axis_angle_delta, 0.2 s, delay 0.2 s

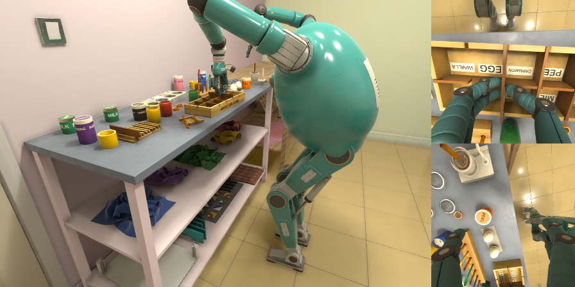R 371 -364 1043, 0 0 -100, -99 17 0, 126, tips 0 -75 146, 12 74 147, -12 74 147. L 419 51 901, -1 -5 -100, 6 100 -5, 7, tips 0 13 145, 12 -12 147, -12 -11 147. Base. Camera -121 1109 1167, 44 -80 -41, -88 -47 -3

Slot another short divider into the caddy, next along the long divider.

right position: 0.0 0.0 0.0; thumb: 0.0 0.0 0.0; index: 0.0 0.0 0.0; middle: 0.0 0.0 0.0
left position: 0.0 0.0 0.8; gripper: 0.8; thumb: 0.0 0.1 0.0; index: 0.0 -0.1 0.0; middle: 0.0 0.0 0.0
base: 0.0 0.0 0.0
